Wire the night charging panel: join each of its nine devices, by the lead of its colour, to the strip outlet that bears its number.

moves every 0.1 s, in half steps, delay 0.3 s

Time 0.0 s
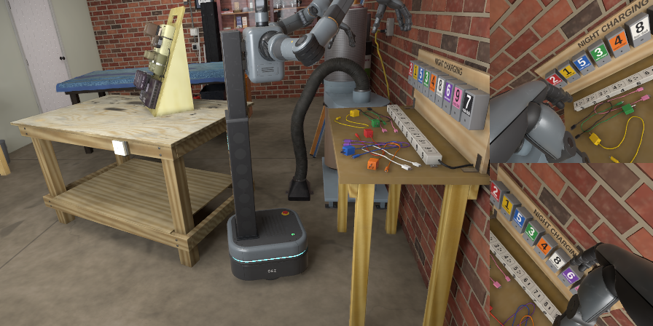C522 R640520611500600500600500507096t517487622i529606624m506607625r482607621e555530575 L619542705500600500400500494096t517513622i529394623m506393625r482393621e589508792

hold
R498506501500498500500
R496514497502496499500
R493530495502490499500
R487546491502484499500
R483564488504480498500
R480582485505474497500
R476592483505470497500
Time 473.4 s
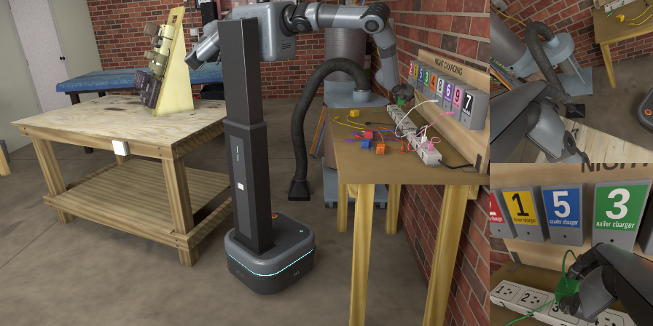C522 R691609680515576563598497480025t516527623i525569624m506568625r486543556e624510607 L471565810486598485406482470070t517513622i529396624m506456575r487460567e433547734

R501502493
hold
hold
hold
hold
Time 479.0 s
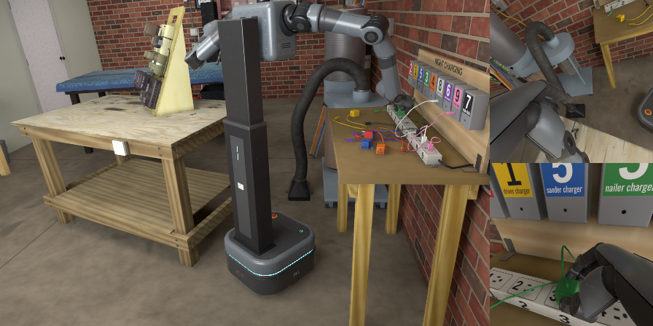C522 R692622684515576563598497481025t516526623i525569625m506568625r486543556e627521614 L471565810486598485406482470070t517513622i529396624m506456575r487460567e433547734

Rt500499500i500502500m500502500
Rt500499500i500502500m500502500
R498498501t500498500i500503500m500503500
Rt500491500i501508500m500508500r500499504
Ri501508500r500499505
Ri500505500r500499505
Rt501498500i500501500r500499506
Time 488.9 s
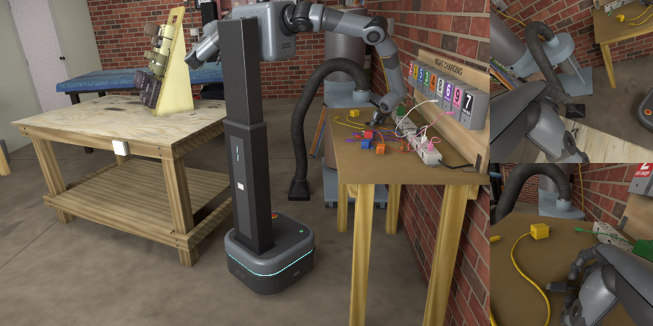C522 R656639684467587535558489581012t517527608i526566609m506544575r487540567e632522626 L471565810486598485406482470070t517513622i529396624m506456575r487460567e433547734

R501504497t500503500i500496500
R501508497t501505500i500495500
R500508500i499495500
R501508502i499495500
R501508502i499495500
R501510502i500495500
Rt498501501i499495500
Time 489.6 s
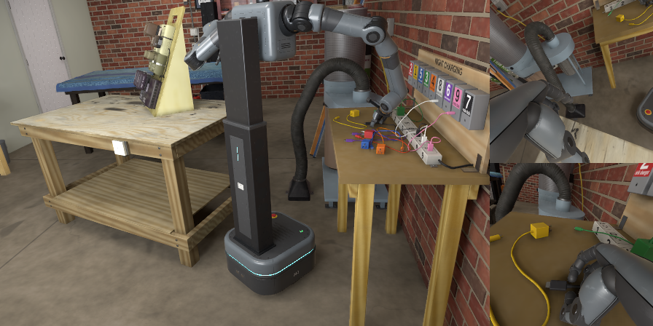C522 R656640683467588535558489581005t518531607i525561609m506544575r487540567e632522626 L471565810487598485406483470070t517513622i529396624m506456575r487460567e433547734

Rt498502501i500495500
Rt498503501i500495499
Rt498503501
Rt498503501i500498500
Rt498501501i500498499m500500499
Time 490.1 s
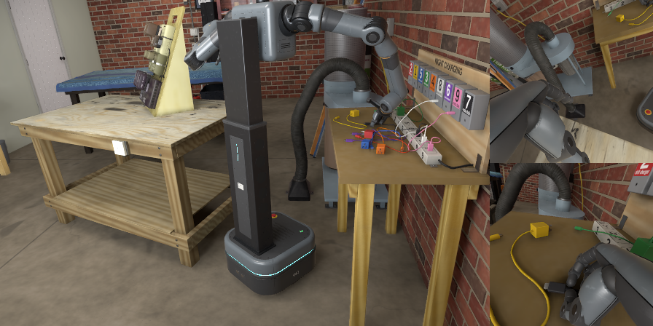C522 R656640683467588535558489581000t519533606i524553609m506544575r487540567e632523626 L471565810487598485406483470070t517513622i529396624m506456575r487460567e433547734

Rt499505499i500494497m500500497r500500497
Rt499509497i499490494
Rt499510496i499490493m500500497r500500497
R502504504i499490494m500500497r500500497
R501500502t500510497m500500497r500500497
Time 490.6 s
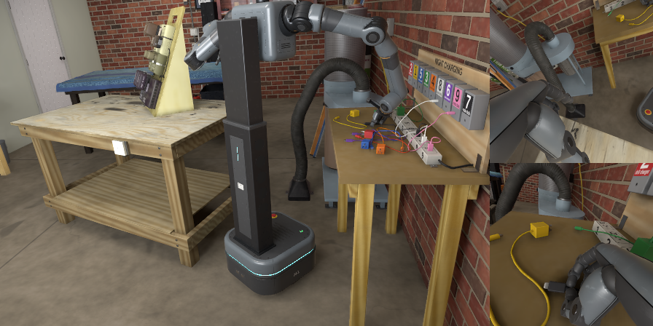C522 R656640683467588535558489581000t519534606i524551609m506544574r487540566e632523626 L471565810487598485406483470070t517513622i529396624m506456575r487460567e433547734

R501492502502500499500m500500497r500500497
R498482501503500496500i499490493m500500497r500500497
R498466501504502494500t500507497i500492495m500500497
R497454499503502492500t500505499i500494497m500500497r500501497
R497444499506504488500t500504499i500495497m500500497
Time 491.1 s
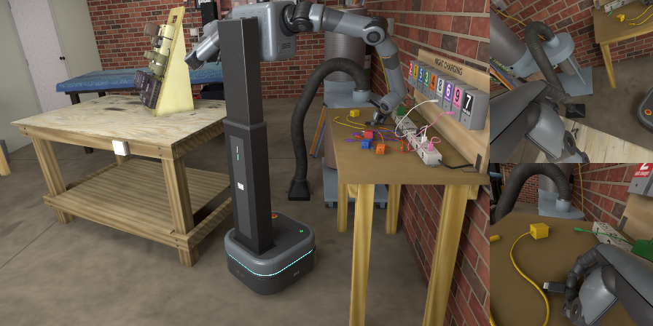C522 R656639684467588536558488581000t519535607i524550609m506544569r487540561e632522626 L471565810486598485406482470070t517513622i529396624m506456575r487460567e433547734

R496436497509506487500m500501498r500501499
R494434487509510487500m500501500
R493432477510516489500m500500501r500500501
R492436460509524496500m500499502r500500502
R488438443509532505500m500499502
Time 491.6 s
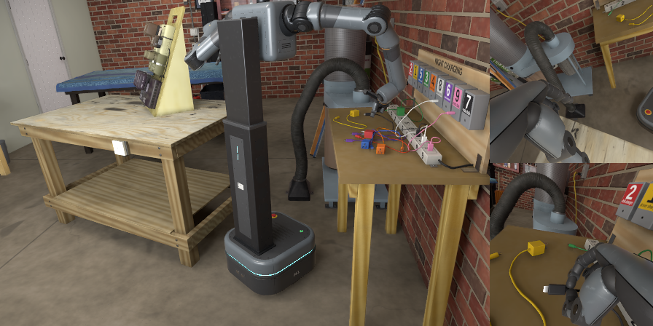C522 R655623683480588542560477577000t518535608i524550609m506545565r487542558e628510612 L471565810486598485406482470070t517513622i529396624m506456575r487460567e433547734

R487444426506540517500m500500503r500500502
R487450413504546527500r500500502
R485454409503550534500
R486456411503550539500m500500501
R487458413501552539500
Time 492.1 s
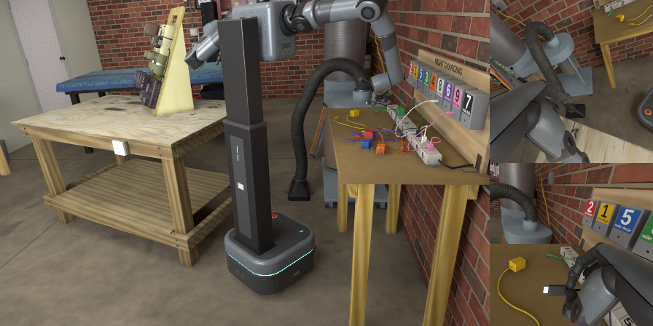C522 R654608668489585551580478556000t517535608i524550609m506544568r487542560e618498599 L471565810486598485406482470070t517513622i529396624m506456575r487460567e433547734

R487458413500552538500
R487456413501552535500
R487458413502554532500
R487460413503558530500
R487464413504558527500
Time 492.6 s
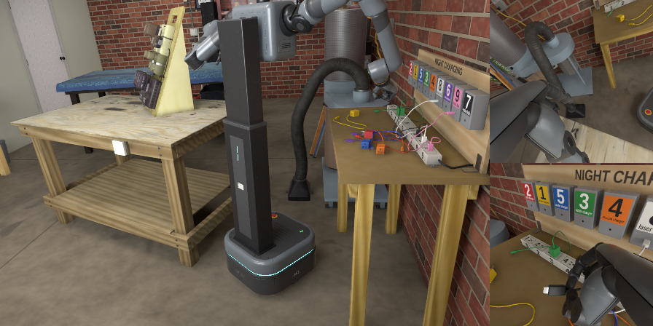C522 R650595644486580558599509511000t517535608i524550609m506544569r487542561e603480591 L471565810486598485406482470070t517513622i529396624m506456575r487460567e433547734

R491474413502558523500e471454518
R495484411503560521500
R497496411504562518500
R497506406502562514500
R499514407503564512500
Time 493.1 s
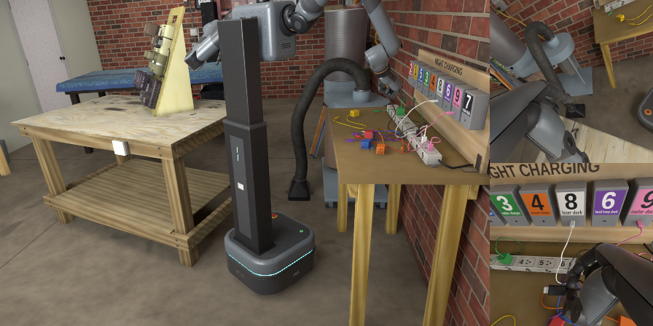C522 R647586621499576565585534461000t517535608i524550609m506544569r487542561e591464594 L471565810486598485406482470070t517513622i529396624m506456575r487460567e433547734

R501518406502564508500
R500520409501564506500
R501518411500562504500
R501514420496556502500e472522469
R501514433495548503500e457530461
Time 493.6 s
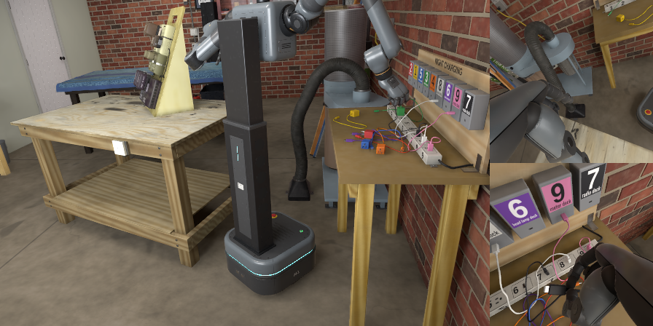C522 R648589595528575559544545422000t517535608i524550609m506544569r487542561e591462596 L471565810486598485406482470070t517513622i529396624m506456575r487460567e433547734

R504512436493546503500e466532467
R502514426487550506500
R510514420481554507500
R519514424477552511500
R528510433473546513500
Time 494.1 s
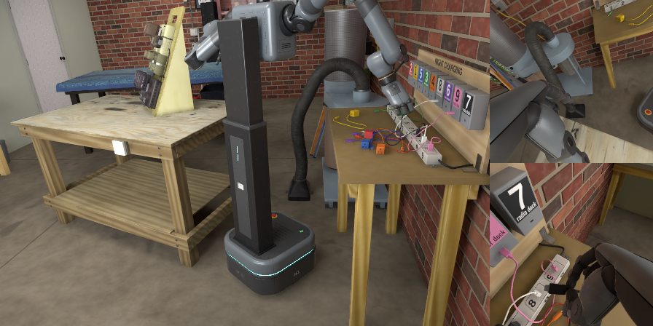C522 R650594574550579537500542409000t517535608i524549609m506544569r487542561e585469588 L471565810486598485406482470070t517513622i529396624m506456575r487460567e433547734

R539508448473536513500
R543504461477526513500
R544502476482516513500r500499501
R539500488486510509500
R529500495490506507500
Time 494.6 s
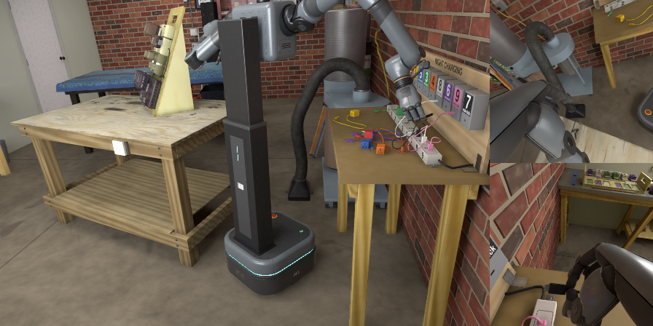C522 R656597554548587498458521411000t517535608i524549609m506544569r487542561e595477588 L471565810486598485406482470070t517513622i529396624m506456575r487460567e433547734

R517498498m500500499r500501499
R509498500m500500498r500501498
hold
Rr500500498
hold
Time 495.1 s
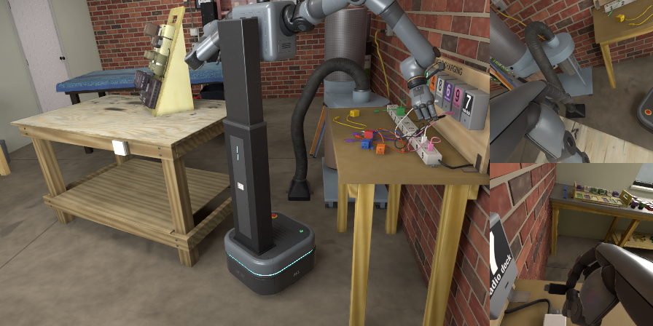C522 R664597551541590486451509413000t517535608i524549609m506544569r487541561e604484591 L471565810486598485406482470070t517513622i529396624m506456575r487460567e433547734

hold
hold
hold
hold
R497502499504500500500
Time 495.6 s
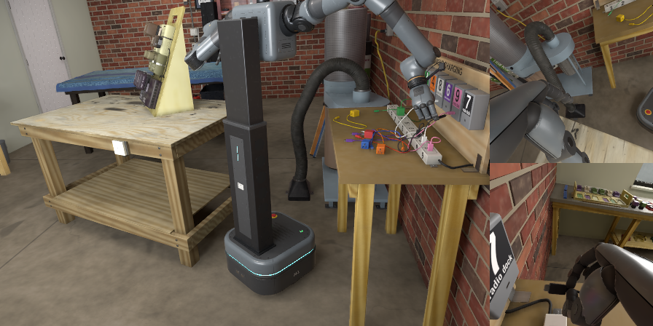C522 R664597551542590486451510413000t517535608i524549609m506544568r487541559e605484591 L471565810486598485406482470070t517513622i529396624m506456575r487460567e433547734

R497504499511502499500
R497506499520502499500
R496508500528502498500
R496508500532504498500m500500499
R496508502534504497500
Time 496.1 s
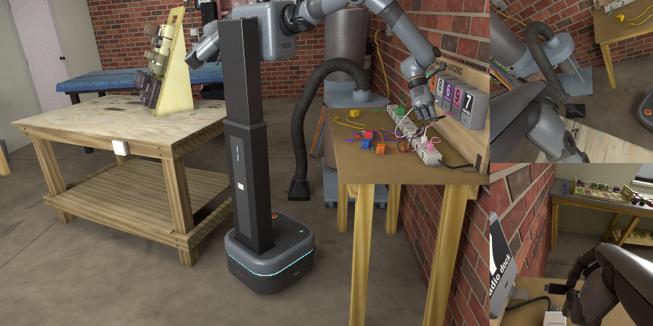C522 R664598552542590491450515414000t517535608i524549609m506544568r487541559e604483591 L471565810486598485406482470070t517513622i529396624m506456575r487460567e433547734

R496508502536502496500m500500501r500500501
R496508502536502496500
R498506501534504497500r500500502
R499506503531504496500m500500501
R501504502524502495500m500500501
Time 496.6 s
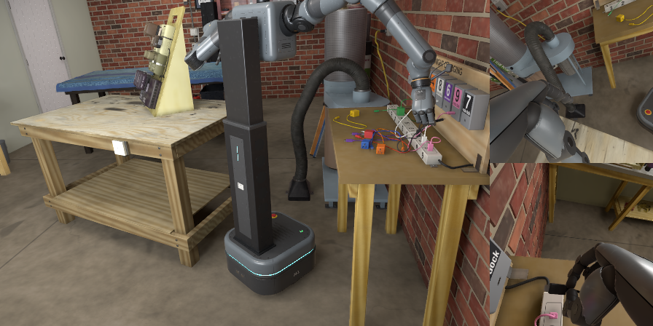C522 R663600552544588517449540424000t517535608i524549609m506544567r487541560e602483590 L471565810486598485406482470070t517513622i529396624m506456575r487460567e433547734

R501504502516500497500
R499502503508500498500m500500501
hold
Rm500500499r500500499
Rm500500498
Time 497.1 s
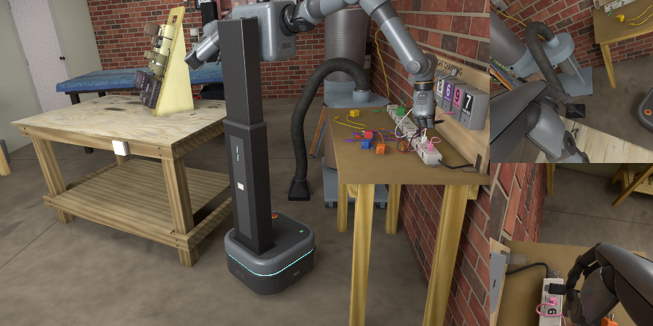C522 R663602553547581535448557436000t517535608i524549609m506544569r487541561e602484589 L471565810486598485406482470070t517513622i529396624m506456575r487460567e433547734

R502500499r500500498
R513500496
R525498492
R533498491498502501500
R539498490
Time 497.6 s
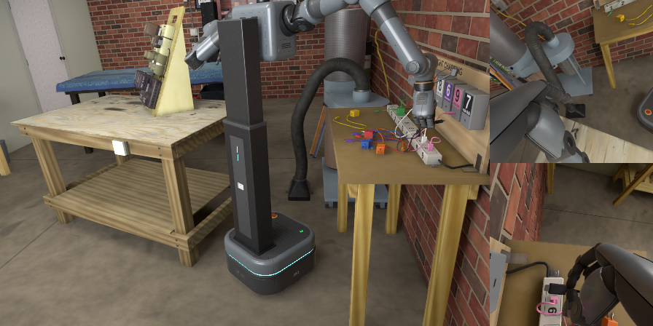C522 R663602553547581535448557436000t517535608i524549609m506544568r487541560e602484589 L471565810486598485406482470070t517513622i529396624m506456575r487460567e433547734

R541498489498502501500
R539498488498502501500m500500499e519526507
R531500491
R521500492
R519498498
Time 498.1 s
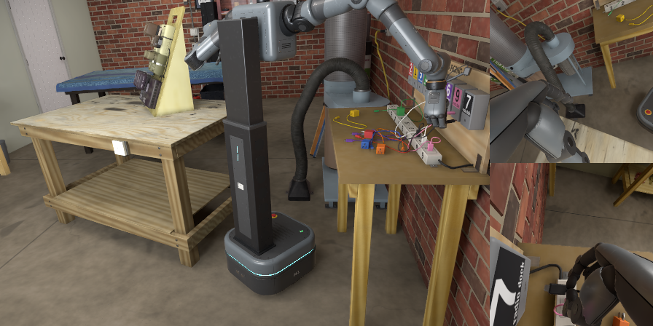C522 R673601550547582533447556436000t517535608i524549609m506544568r487541559e608489592 L471565810486598485406482470070t517513622i529396624m506456575r487460567e433547734

R512498497
R507498497
R505494496t501505498i500495497
R504492494t501506498m500501499r500501499
R504490494t501506497i499494496m500501498r500501498
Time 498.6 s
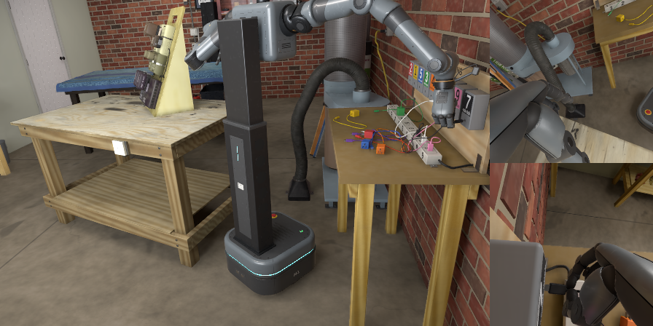C522 R678601549547582533447556436000t517535608i524549609m506544567r487541559e611494593 L471565810486598485406482470070t517513622i529396624m506456575r487460567e433547734

R504490494t501507497i499493495
R506492495
R505494497t502508496i499492494
Ri499491494
Rt502509496
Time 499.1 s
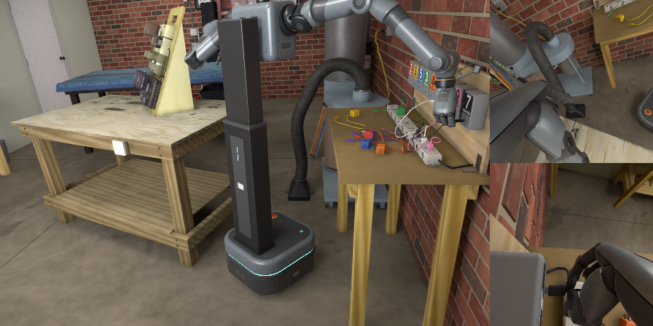C522 R678599547546582533446556436000t516536608i524550609m506545565r487542558e611494593 L471565810486598485406482470070t517513622i529396624m506456575r487460567e433547734

Rt502510495i499490493
R507498501
R510498502t503511495i499489493
Rt503511494i499489492m500500501r500500501
R512500503t503512494i499488492
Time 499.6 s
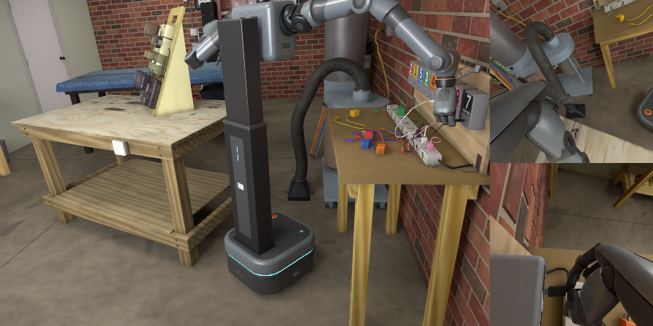C522 R678599547546582533446556436000t516536608i524550609m506545565r487542557e611494593 L471565810486598485406482470070t517513622i529396624m506456575r487460567e433547734

R515500504t503513494i499487491
hold
Rt503514493i499486490m500500499r500500499
hold
R512498501499500498500t504515492i499485489
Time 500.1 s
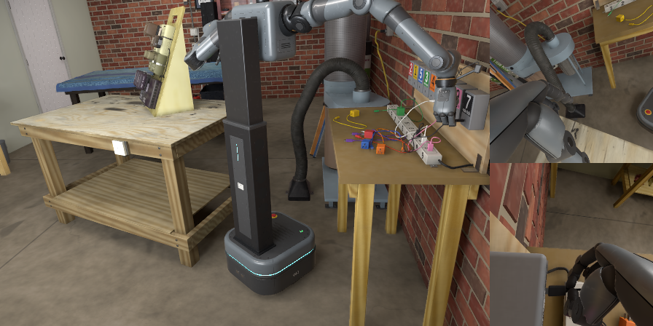C522 R678599547546582533446555437000t516537608i524550609m506545566r487542558e611494593 L471565810487598485406483470070t517513622i529396624m506456575r487460567e433547734

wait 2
R516498501t504516491i499483487m500500499r500500499
R519498502t505517490i499483486
R521496503i499482486
R521498503t505518489i499482485
R519498502
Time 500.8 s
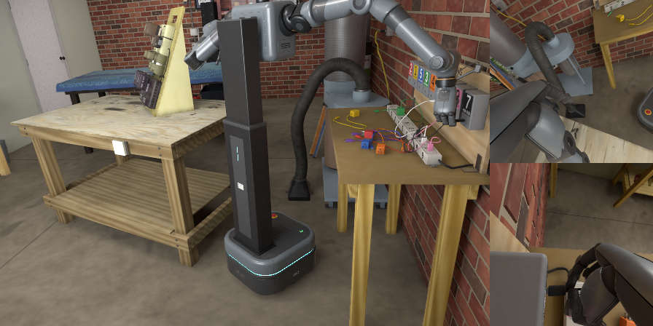C522 R678599547546582532446555436000t516537608i524550609m506545564r486542557e611494593 L471565810487598485406483470070t517513622i529396624m506456575r487460567e433547734

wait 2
R521498501
R522496500
R525496501
R527496500
hold
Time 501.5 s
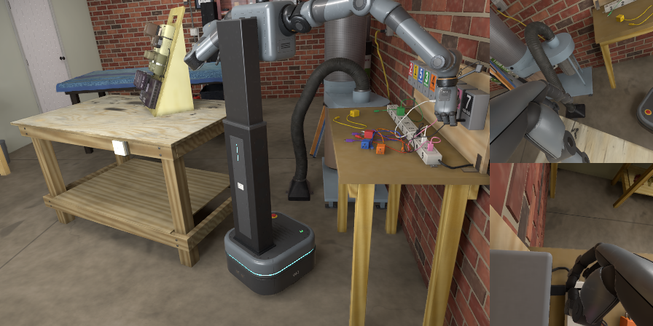C522 R679599547546583532446555437000t515538608i524550609m506545564r486542557e612496593 L470565810487598485406483470070t517513622i529396624m506456575r487460567e433547734

hold
R524496499t505515491i499483487r500501500
R521496501t504514492i499484488 L506498499
R516498501499500498500t504513493i499485489
R509498500t504512493i499486490 L506500499
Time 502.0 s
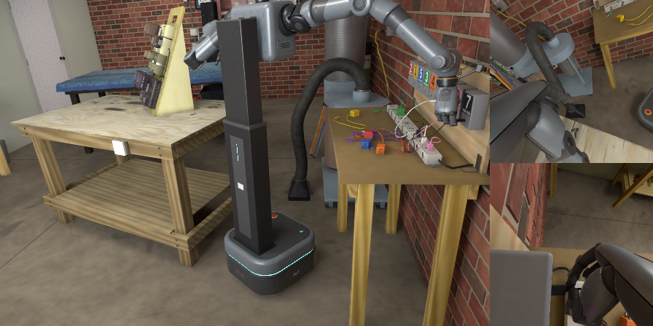C522 R679599547546583532446555437000t515538608i524550609m506545564r486543556e612496594 L470565810487598485406483470070t517513622i529396624m506456575r487460567e433547734

R503498501
R498498501t504511494
R497498504i499487491
R495498503499502498500 L501500502
hold
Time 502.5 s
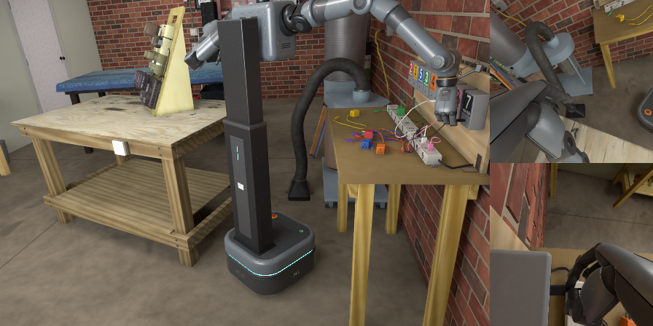C522 R679599547547582532446555436000t516538608i524550609m506545564r486543557e611494593 L471565809486598485406482470070t517513622i529396624m506456575r487460567e433547734

R496498500 L500500504
R496500500
hold
Rt503511494i499488491
Rt503506496i500495494m500499502r500499502
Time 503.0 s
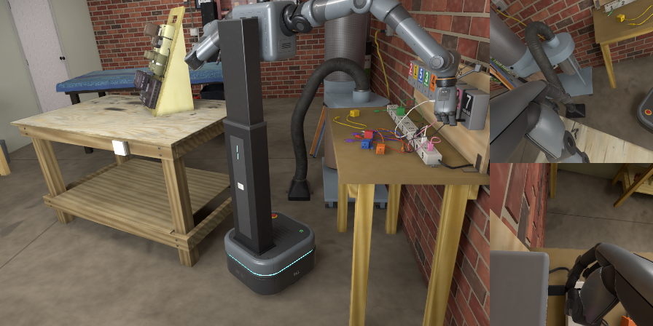C522 R679599547548582531446556437000t516537608i524550610m506545564r486543557e611493593 L471565810486598485406482470070t517513622i529396624m506456575r487460567e432547734

Rt502496500i501508498m500500506r500497506
R495498503t502489500i502516499m500499510r500499507
R496498502t501488501i502518501m500500509r500498507 L497502499
R501498502t500490501i501512502r500499505
Rt500496500i500504501m500500502 L499500498
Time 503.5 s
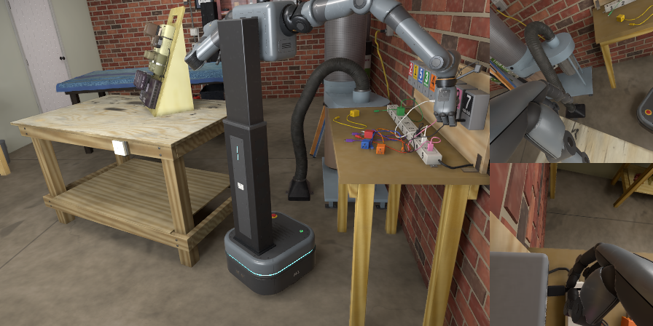C522 R679599547547582531446555437000t517536608i524552607m506544567r487541560e611494593 L471565810486598485406482470070t517513622i529396624m506456575r487460567e433547734

hold
Rt500501499
hold
hold
R496496500
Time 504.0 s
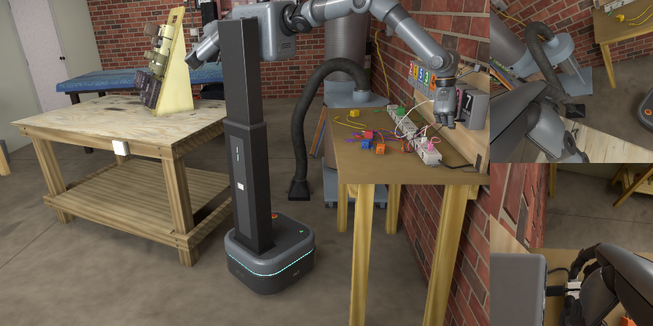C522 R678599547548582531446555437014t517525608i526567609m506544575r487540566e610493593 L471565810486598485406482470070t517513622i529396624m506456575r487460567e433547734

R490492498
R480486496
R471480496
R469476495
R471476494
